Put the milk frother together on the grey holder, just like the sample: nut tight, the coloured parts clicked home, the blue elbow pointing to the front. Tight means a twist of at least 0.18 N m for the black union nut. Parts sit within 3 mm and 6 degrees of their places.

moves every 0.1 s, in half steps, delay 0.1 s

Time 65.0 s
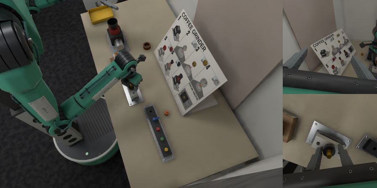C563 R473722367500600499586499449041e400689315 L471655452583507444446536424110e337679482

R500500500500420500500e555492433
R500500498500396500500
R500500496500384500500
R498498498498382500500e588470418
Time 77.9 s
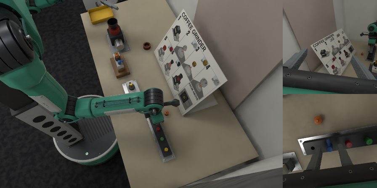C563 R500726326500600500531500405040e409690328 L471655452583507444446536424110e337679482

hold
hold
R500498498500500500460
hold
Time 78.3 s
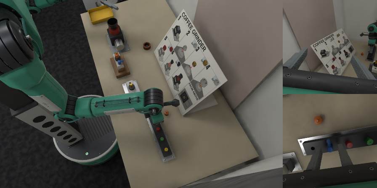C563 R500727326500600500531500405040e409690329 L471655452583507444446536424110e337679482

hold
hold
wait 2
R498492500e502500510
R498484498e504500520
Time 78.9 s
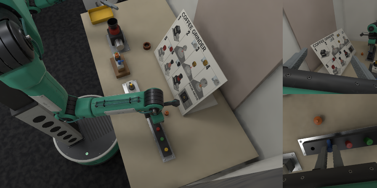C563 R500727326500600500531500405014e409690330 L471655452583507444446536424110e337679482

R496470498500498500500e507498532
R494458498500494500500e509498538
R482450500498482500500e501498526
R468448499498468500500e488502496
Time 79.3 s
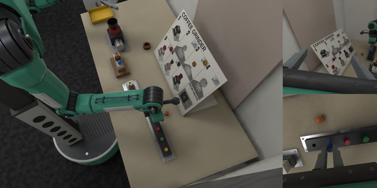C563 R499721326500600500533500406014e410690335 L471655452583507444446536424110e337679482

R458456501500456500500e477502468
R456466499500450500500e470502419
R454470501500446500500e475492349
R440470507502432500500e474478319
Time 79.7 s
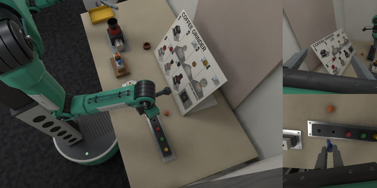C563 R492711327501600499560499420014e405690327 L471655452583507444446536424110e337679482

R420468514502412502500e472464333
R412468524502402502500e475458365
R413470534500400502500e489454380
R419476546500400502500e508456402
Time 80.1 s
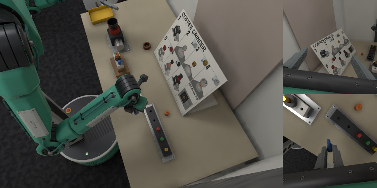C563 R477705330501600499595499469014e399684292 L471655452583507444446536424110e337679482

R425482556500400502500e524464423
R439492567502400502500e571462428
R456500579502400500500e638450423
R476508585500400500500e669454456
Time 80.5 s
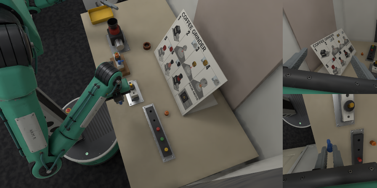C563 R461701342501600499591500542014e406675274 L471655452583507444446536424110e337679482

R494516584500400502500e644480509
R514520584500400502500
R530520583500400502500
R542522575500408500500
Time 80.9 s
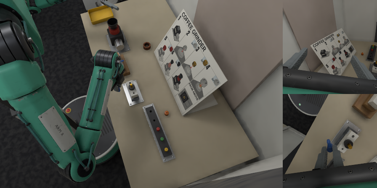C563 R460704359501600499538501592014e436670273 L472655452583507444446536424110e337679482

R545528561502418500500
R539528543502436500500
R531526527502458500500
R516522514500478498500
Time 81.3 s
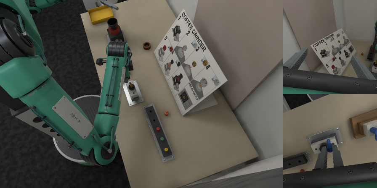C563 R468710373500600499479501598014e452669283 L471655452583507444446536424110e337679482

R504516504500492498500
hold
R498502500
R500500500500500500500
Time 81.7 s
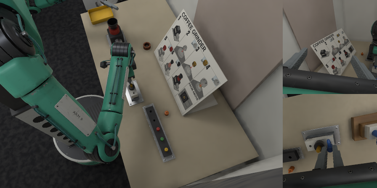C563 R471714374500600499469501595014e454669284 L471655452583507444446536424110e337679482

hold
hold
hold
R498500498500500502500
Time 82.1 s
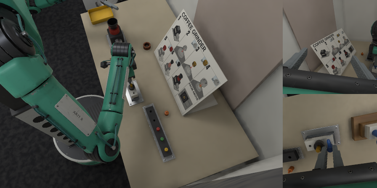C563 R471714375500600499469501595014e454669285 L471655452583507444446536424110e337679482

R498502498498502504500
R498506498498502506500
R498508500
R498508500
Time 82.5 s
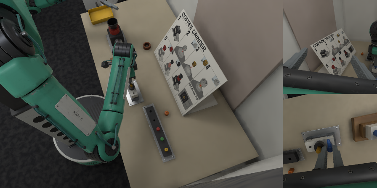C563 R471715374497600499470500595014e454669285 L471655452583507444446536424110e337679482

R498510498
R498510498
R498510500
R498510500
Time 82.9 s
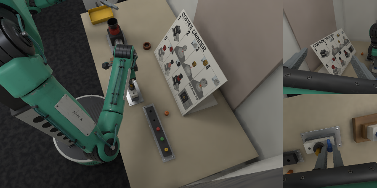C563 R471717374497600499470500595014e454669285 L471655452583507444446536424110e337679482

R498510500
R500512500
R500514500
R500516500
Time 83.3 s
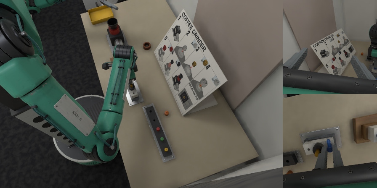C563 R471718374497600499470500595014e453670285 L471655452583507444446536424110e337679482

hold
R500512500
R500508500
R500504498
hold
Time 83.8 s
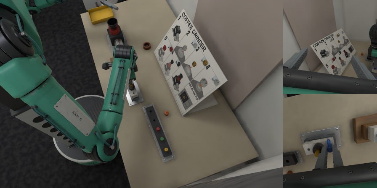C563 R471718374497600498470501595014e453670285 L471655452583507444446536424110e337679482

hold
R498500498500500500514
R498498498500500500507
hold
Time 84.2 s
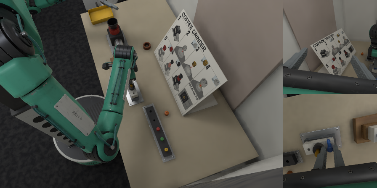C563 R471718374497600498470500595027e453670285 L471655452583507444446536424110e337679482

R498496500
R496490500
R498482500
R498470498
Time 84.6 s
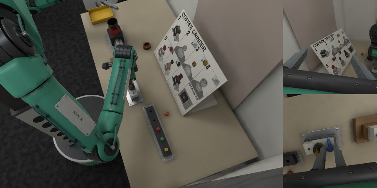C563 R470717374497600498470500595021e454670285 L471655452583507444446536424110e337679482

R500460496500502500500
R504452490500512498500
R508448480502524496500
R515454460506542492500
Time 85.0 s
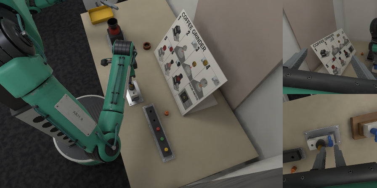C563 R471708373498600499476500597021e454668284 L471655452583507444446536424110e337679482

R527464441510562490500
R534478425514578488500
R540488413518590488500e434470415
R542496409520594488500e418470418
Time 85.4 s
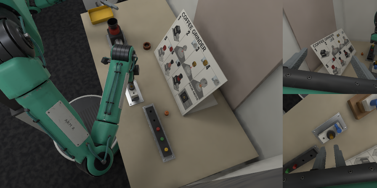C563 R477702362505600505516494598021e447665273 L471655452583507444446536424110e337679482

R544502411524594489500e403478434
R544508411528594493500e387490452
R542512411532594495500
R542516411534592495500
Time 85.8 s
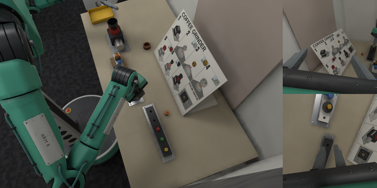C563 R487702343519597514575476562021e427660258 L471655452583507444446536424110e337679482

R542522411536592497500
R540528413540590499500
R540534415544588501500e401542560
R538540419548586505500e423544570
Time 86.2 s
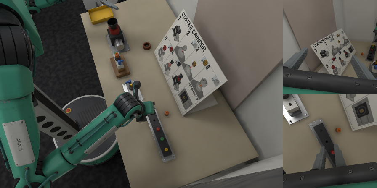C563 R496706324533592522594468493021e400665261 L471655452583507444446536424110e337679482

R536544425550582505500e444546579
R533546435548574505500e462542577
R527544447542562507500
R517534466530542505500
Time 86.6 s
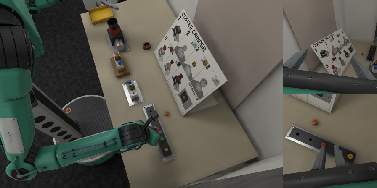C563 R504715307546584530572485432021e388674276 L471655452583507444446536424110e337679482

R510522482520526502500
R504510494510512500500
hold
hold
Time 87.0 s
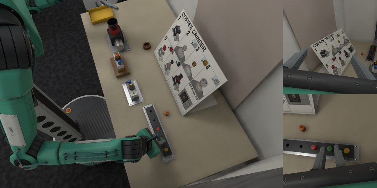C563 R507720301551580533554500416021e386678283 L471655452583507444446536424110e337679482

hold
hold
R500506504500500500518
R502518506
R504530508
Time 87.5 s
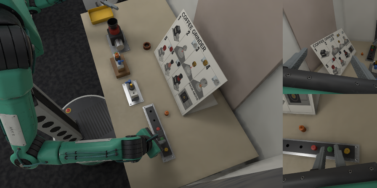C563 R507721302551580533554500416029e387678284 L471655452583507444446536424110e337679482

R504536510
R504530508
R502518502
hold
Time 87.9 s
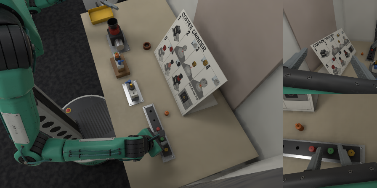C563 R509728304551580533554500416039e388680287 L471655452583507444446536424110e337679482

R498500500
R498498500
hold
R498498500500500500461
hold
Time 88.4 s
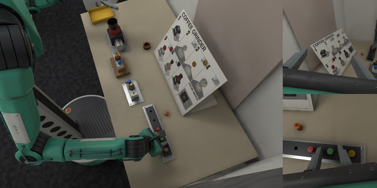C563 R509729304551580533554500416039e388680287 L471655452583507444446536424110e337679482

hold
hold
hold
hold
R498492498
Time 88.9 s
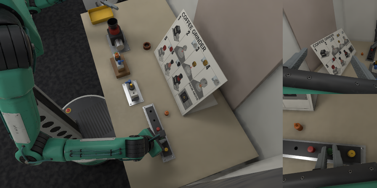C563 R509729304551580533554500416013e388680287 L471655452583507444446536424110e337679482

R498482500
R496466502498498500500
R492454506498494502500
R485444524496482504500e505484466
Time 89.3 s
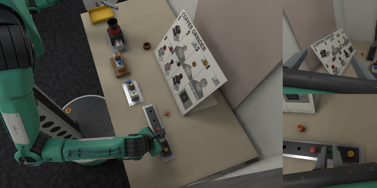C563 R509724304550580533555499417013e388679286 L471655452583507444446536424110e337679482

R473442545494470504500e511478456
R458448571492452506500e519476450
R444456593492438508500e533476445
R436466609494428508500e545476449
